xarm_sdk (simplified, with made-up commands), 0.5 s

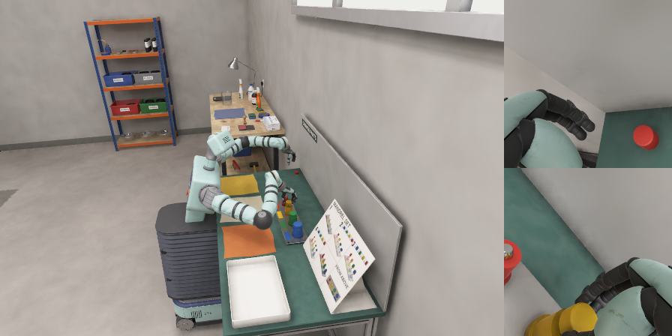R 540 -149 91, 0 0 -100, 100 10 0, 26, tips 14 18 104, 19 56 106, 4 58 105. L 667 351 94, 0 0 -100, -70 -72 0, 48, tips 13 -9 105, 17 -70 105, 4 -70 105. Base. Camera 188 -1733 1131, 8 89 -45, 99 -12 -4
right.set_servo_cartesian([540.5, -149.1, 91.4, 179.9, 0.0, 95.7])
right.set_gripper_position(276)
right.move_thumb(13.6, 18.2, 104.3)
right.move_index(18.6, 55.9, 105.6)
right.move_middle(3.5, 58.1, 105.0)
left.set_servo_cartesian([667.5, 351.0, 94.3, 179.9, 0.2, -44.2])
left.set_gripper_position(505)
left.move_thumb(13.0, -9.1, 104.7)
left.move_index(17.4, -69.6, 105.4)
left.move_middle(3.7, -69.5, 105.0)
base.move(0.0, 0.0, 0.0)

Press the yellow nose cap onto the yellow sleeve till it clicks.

right.set_servo_cartesian([541.0, -149.4, 83.9, 179.9, -0.1, 95.7])
right.set_gripper_position(115)
right.move_thumb(15.6, 39.1, 98.1)
right.move_index(17.2, 40.8, 100.6)
right.move_middle(3.8, 51.0, 102.8)
left.set_servo_cartesian([667.5, 350.9, 94.3, 179.9, 0.1, -44.2])
left.set_gripper_position(503)
left.move_thumb(12.9, -9.4, 104.7)
left.move_index(17.3, -69.8, 105.4)
base.move(0.1, -0.1, 0.0)
